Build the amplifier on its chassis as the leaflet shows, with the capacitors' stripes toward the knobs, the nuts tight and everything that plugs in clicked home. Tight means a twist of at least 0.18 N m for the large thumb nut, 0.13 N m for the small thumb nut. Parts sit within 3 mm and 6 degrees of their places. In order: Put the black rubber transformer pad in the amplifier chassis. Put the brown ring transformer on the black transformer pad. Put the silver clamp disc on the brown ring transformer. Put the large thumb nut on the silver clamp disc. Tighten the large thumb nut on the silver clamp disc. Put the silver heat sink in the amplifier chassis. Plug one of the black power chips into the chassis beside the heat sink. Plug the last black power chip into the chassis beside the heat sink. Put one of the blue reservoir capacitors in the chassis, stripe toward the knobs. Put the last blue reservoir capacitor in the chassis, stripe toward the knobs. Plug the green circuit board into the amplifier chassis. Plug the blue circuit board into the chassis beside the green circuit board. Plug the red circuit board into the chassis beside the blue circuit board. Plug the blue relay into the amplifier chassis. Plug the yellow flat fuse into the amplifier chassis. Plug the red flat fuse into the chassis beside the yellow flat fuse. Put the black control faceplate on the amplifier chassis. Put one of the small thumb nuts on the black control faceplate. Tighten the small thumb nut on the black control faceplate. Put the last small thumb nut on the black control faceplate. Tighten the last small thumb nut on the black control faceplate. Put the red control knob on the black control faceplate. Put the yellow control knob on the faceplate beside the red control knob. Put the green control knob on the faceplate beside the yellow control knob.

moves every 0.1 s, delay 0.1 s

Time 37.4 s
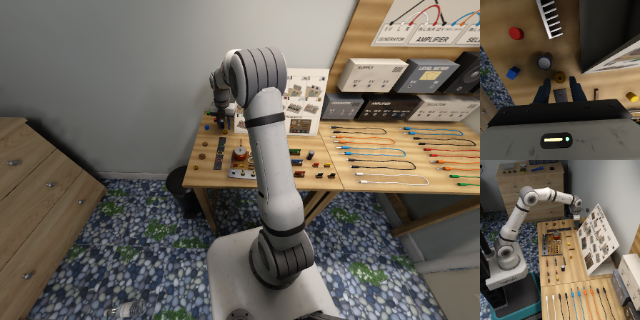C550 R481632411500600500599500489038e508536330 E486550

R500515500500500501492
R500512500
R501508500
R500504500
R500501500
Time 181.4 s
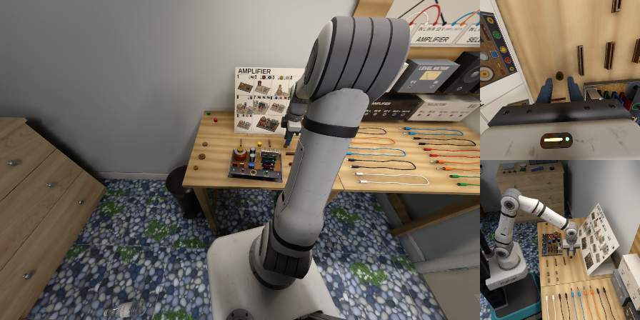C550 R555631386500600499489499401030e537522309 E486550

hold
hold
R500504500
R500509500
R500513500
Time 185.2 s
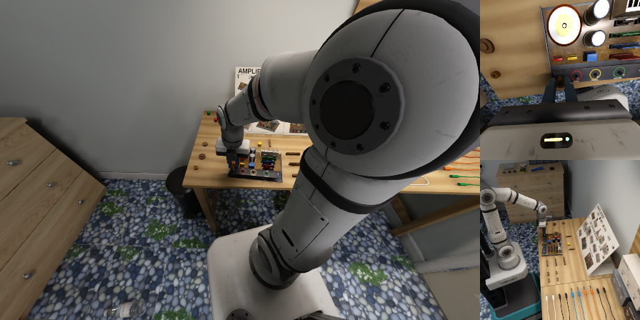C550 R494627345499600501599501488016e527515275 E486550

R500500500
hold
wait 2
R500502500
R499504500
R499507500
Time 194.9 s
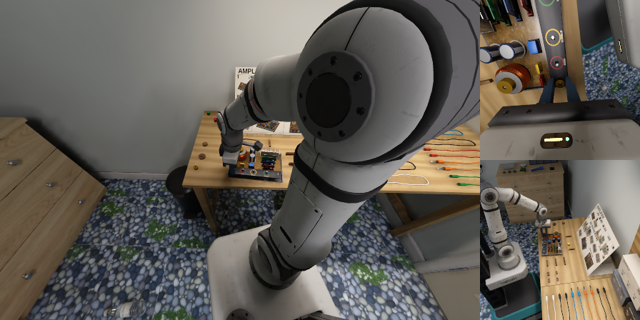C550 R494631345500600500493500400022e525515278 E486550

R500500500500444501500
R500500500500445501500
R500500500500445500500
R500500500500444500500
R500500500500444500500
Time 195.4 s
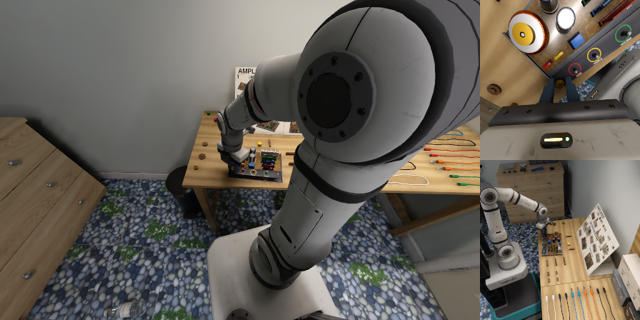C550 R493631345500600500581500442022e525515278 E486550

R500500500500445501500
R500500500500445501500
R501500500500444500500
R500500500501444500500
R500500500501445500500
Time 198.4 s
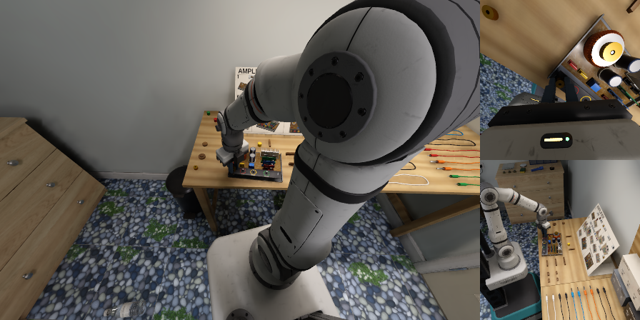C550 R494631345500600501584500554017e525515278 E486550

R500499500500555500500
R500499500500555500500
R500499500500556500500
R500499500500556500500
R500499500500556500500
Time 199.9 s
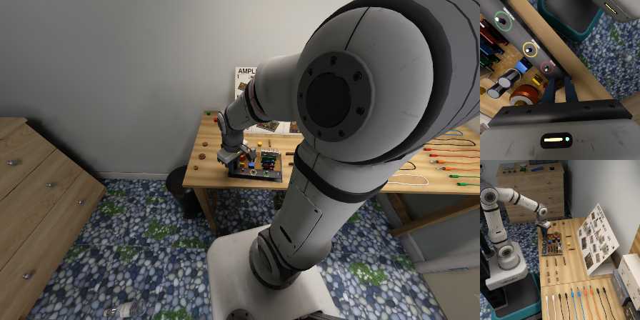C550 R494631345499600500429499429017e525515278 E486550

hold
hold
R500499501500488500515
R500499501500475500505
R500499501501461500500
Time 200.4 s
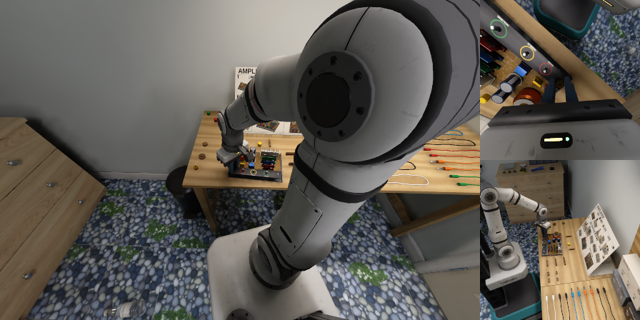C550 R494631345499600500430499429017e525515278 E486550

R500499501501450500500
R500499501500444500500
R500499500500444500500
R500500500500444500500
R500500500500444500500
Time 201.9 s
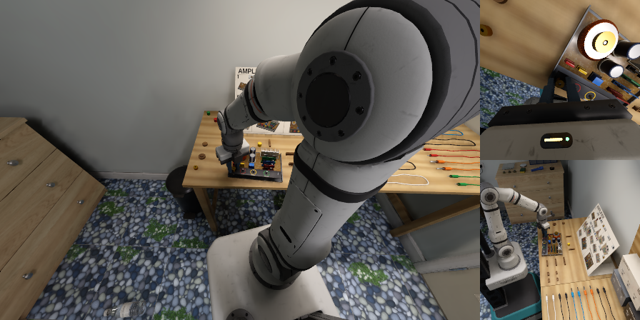C550 R494631345499600500577501563022e525515278 E486550

R500500500501444500500
R500500499500445500500
R500500500500445500500
R500500500500444500500
R500500500500444500500
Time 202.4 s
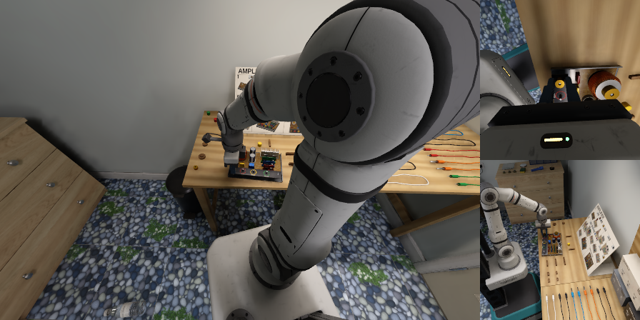C550 R494631345500600500497500600022e525515278 E486550

R500500500500445500500
R500500500500445501500
R500499500500446501488
R500500500501456500500
R500500500501470500500
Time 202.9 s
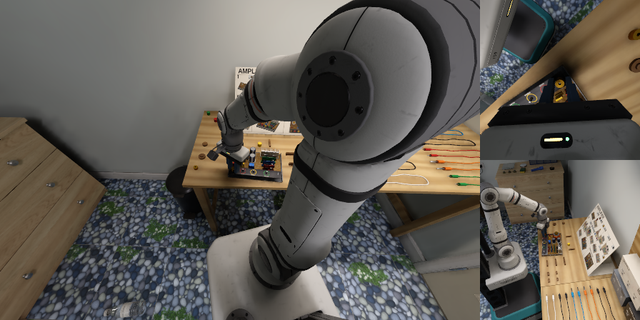C550 R493631345500600500415500553022e525515278 E486550

R500500500500494500500
R500500500500517500500
R500500500500537500500
R500500500500549500500
R500500500500555500504
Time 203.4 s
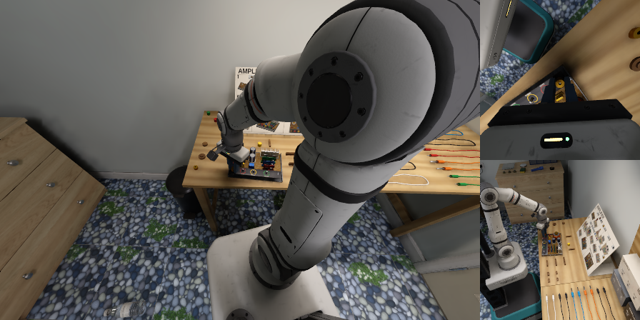C550 R494631345500600500427500568017e525515278 E486550

R500500501500556500500
R500500501500556500500
R500500501500555500500
R500500501499555500500
R500500501499556500500
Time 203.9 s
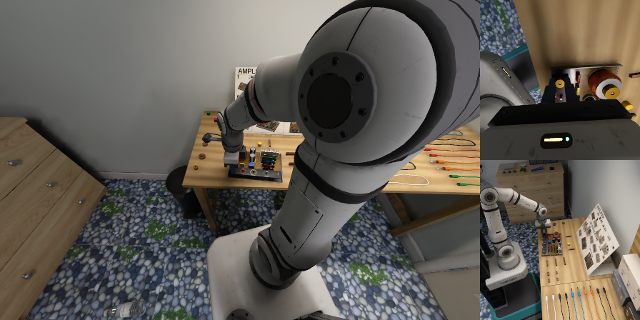C550 R494631345500600501519500598017e525515278 E486550

R500499501500556500500
R500499501500555500500
R500499501500555499500
R500499501500556499500
R500499501500556500500
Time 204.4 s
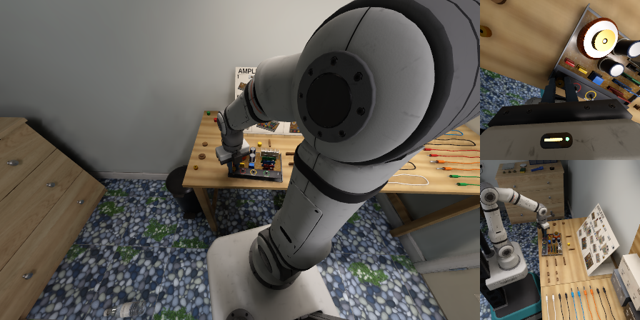C550 R494631345500600500593500536017e525515278 E486550

R500499501500555500500
R500499501500555500500
R500499501500556500500
R500499501500556500500
R500499501500556500500
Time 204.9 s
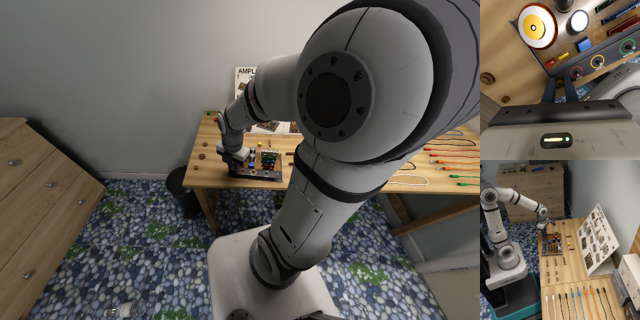C550 R494631345500600500580500440017e525515278 E486550

R500499501500555499500
R500499501500555499500
R500499501500556500500
R500499501500556500500
R500499501500555500500
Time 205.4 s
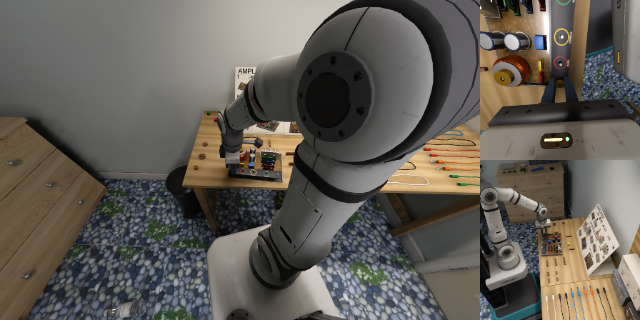C550 R494631345500600500491500400017e525515278 E486550

R500499501500553500500
R500499501500545500500
R500499501500533500500
R500499501500517500500
R500499501500506500500
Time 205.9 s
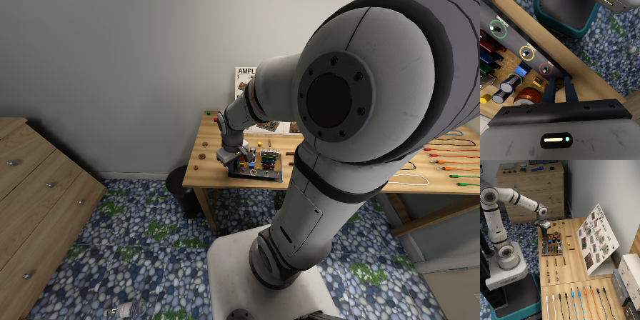C550 R494631345499600500423500436017e525515278 E486550

hold
hold
R500499500500488500515
R500499500500475500505
R500499501500460500500
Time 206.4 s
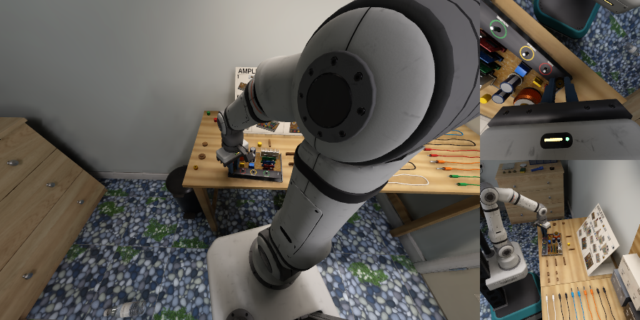C550 R494631345500600500429500430017e525515278 E486550

R500499500500450500500
R500500500500445500500
R500500500500445500500
R500500500500445500500
R500500500500444501500
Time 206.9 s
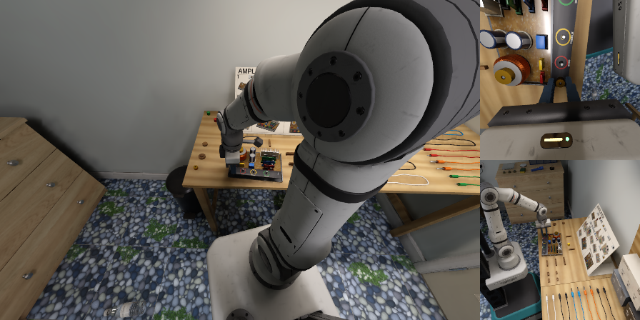C550 R494631345500600500513500401022e525515278 E486550

R500500500500444501500
R500500500500445500500
R500500500500444500500
R500500500500444500500
R500500500500445500500
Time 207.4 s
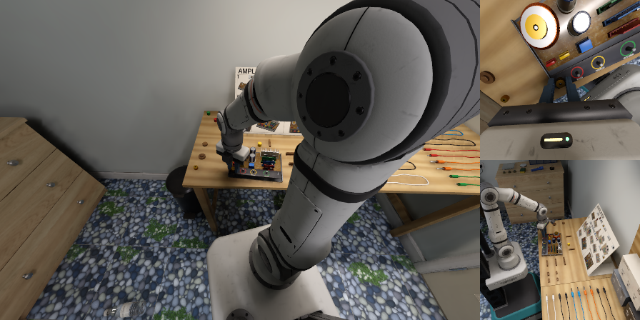C550 R494631345500600500591500459022e525515278 E486550

R500500500500445500500
R500499500500444500500
R500499500500444501500
R500500500500444501500
R501500500500445500500
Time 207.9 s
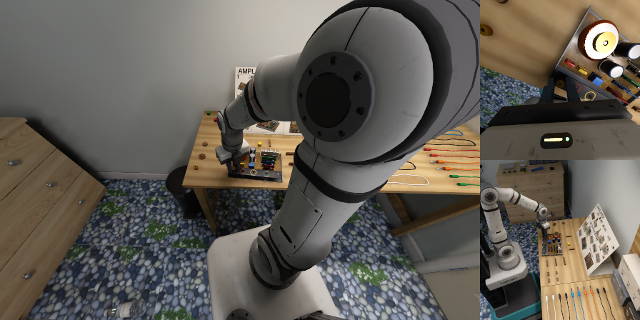C550 R493631345499600500577501564022e525515278 E486550

R500500500501445500500
R500500500501444500500
R500500500500444500500
R500500500500444500500
R500500500500445500500
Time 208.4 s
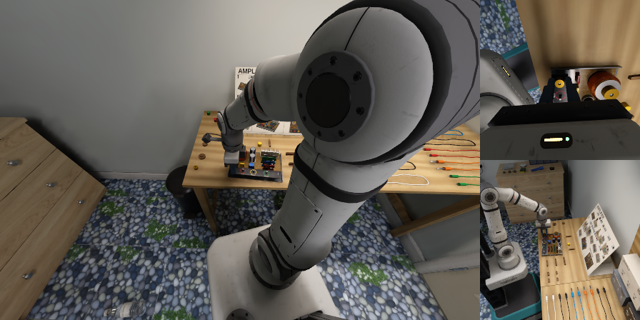C550 R494631345500600500496500600022e525515278 E486550

R500500499500445500500
R500500500500444500500
R500499500500446501488
R500499500500456501500
R500500500500470500500
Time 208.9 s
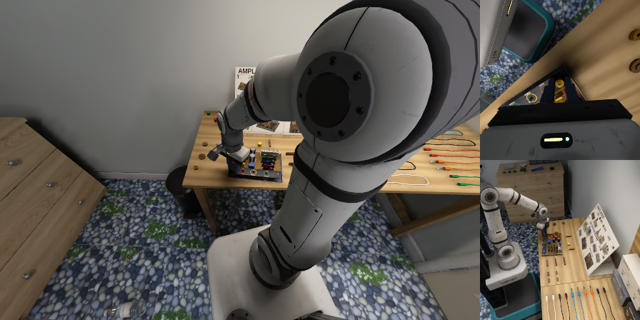C550 R494631345500600500415500552017e525515278 E486550

R500500501500493500500
R500500501500517500500
R500500501501537500500
R500500501501550500500
R500500501500555500500
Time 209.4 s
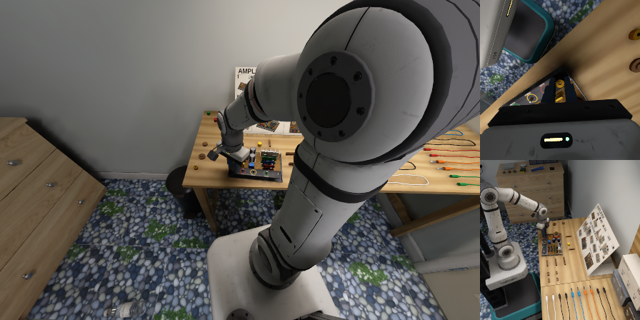C550 R494631345500600500426500567016e525515278 E486550

R500500501500556500500
R500500501500557499500
R500500501500557499500
R500500501500556500500
R500500501500556500500
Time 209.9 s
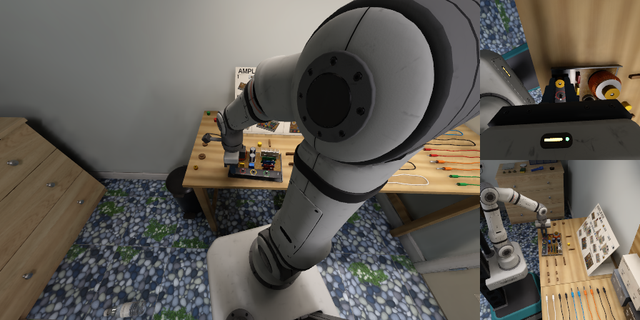C550 R494631345500600500527500596016e525515278 E486550

R500500501500557500500
R500500501500557500500
R500500501500556500500
R500500500500556500500
R500500500500557500500
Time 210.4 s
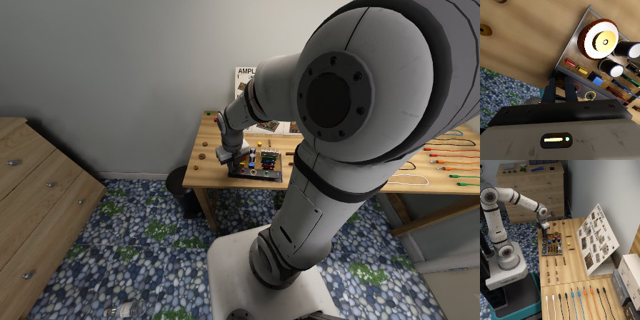C550 R494631345500600500593500538016e525515278 E486550

R500500500500557500500
R500499500500556500500
R500499500500555500500
R500499500500555500500
R500499500499555500500
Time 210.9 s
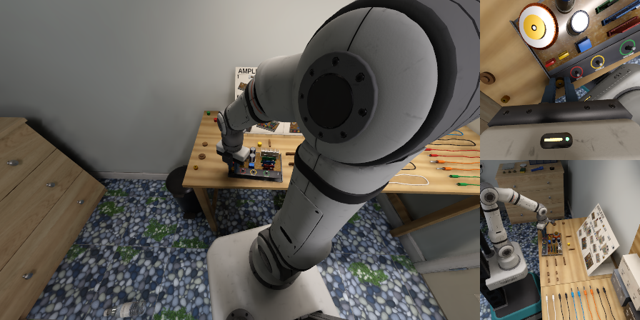C550 R494631345499600501574501433016e525515278 E486550

R500499500499556500500
R500499501500556499500
R500499501500556499500
R500499501500555500500
R500499501500555500500
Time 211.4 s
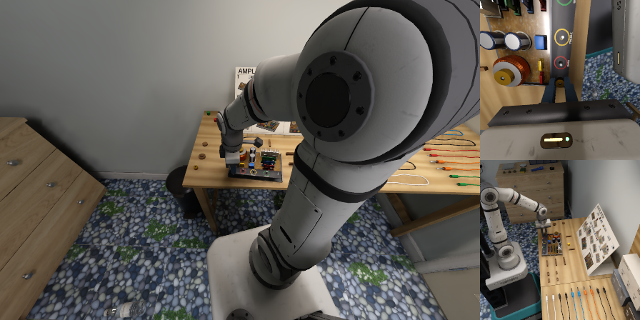C550 R494631345500600500482500402016e525515278 E486550

R500499501500554500500
R500499501500545500500
R500499501500532500500
R500499501500517500500
hold
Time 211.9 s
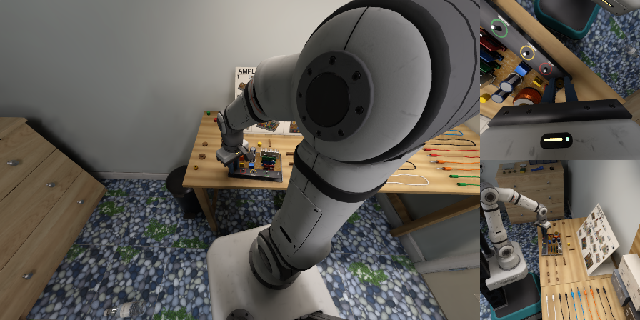C550 R494631345500600500424500435016e525515278 E486550

R500499501501501500500
hold
hold
R500499501500488500515
R500499501500475500506
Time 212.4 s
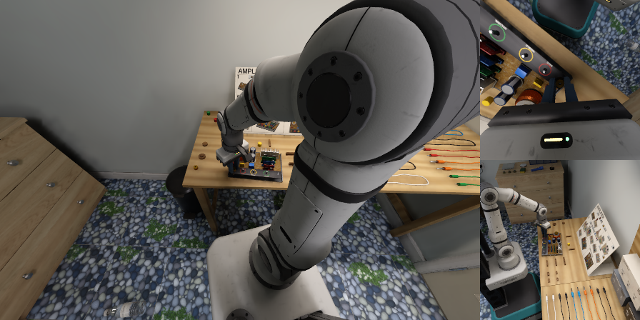C550 R494631345500600500423500436016e525515278 E486550

R500499500500460500500
R500500500500449501500
R500500500500444501500
R500500500500444500500
R500500499500444500500
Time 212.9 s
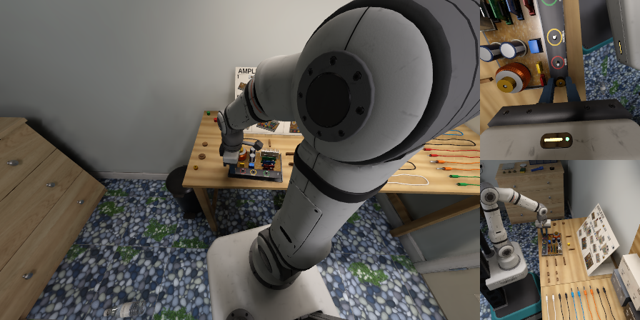C550 R494631345499600500495500400022e525515278 E486550

R500500500500443500500
R500500500500443501500
R500500500500443501500
R500500500500444500500
R500500500501443500500
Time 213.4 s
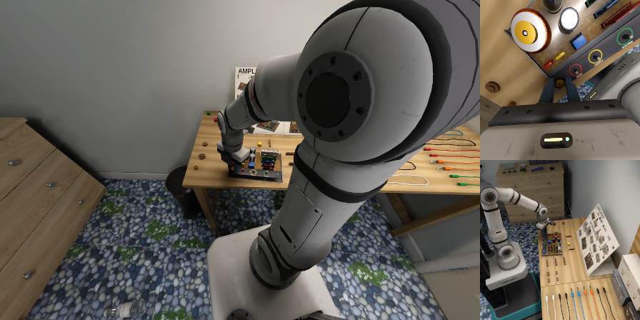C550 R494631345499600500584500445022e525515278 E486550

R500500500500443500500
R501500500500443500500
R500500500500444500500
R500499500500444500500
R500499500500443500500
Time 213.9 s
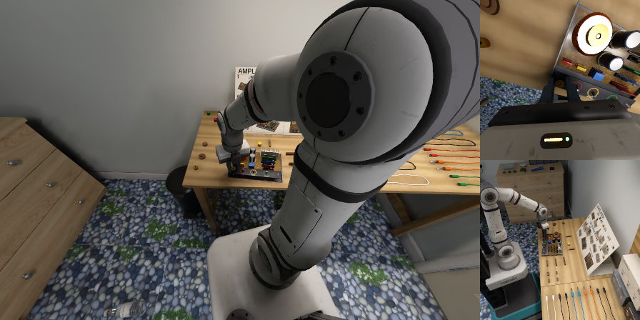C550 R494631345500600500590500543022e525515278 E486550

R500500500500443501500
R500500500500443501500
R500500500500443500500
R500500500501444500500
R500500500501444500500
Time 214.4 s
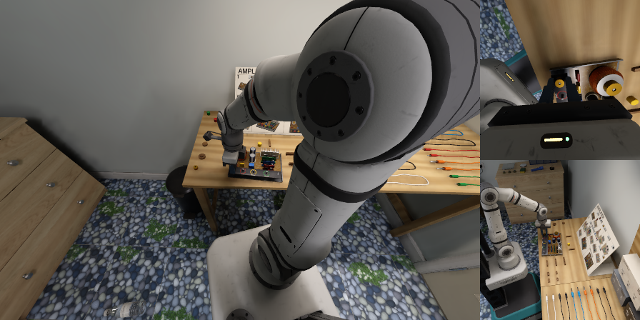C550 R494631345500600500508500600022e525515278 E486550

R500500500500443500500
R500500500500443500500
R500500500500443500500
R500499500500443501500
R500500500500444501500
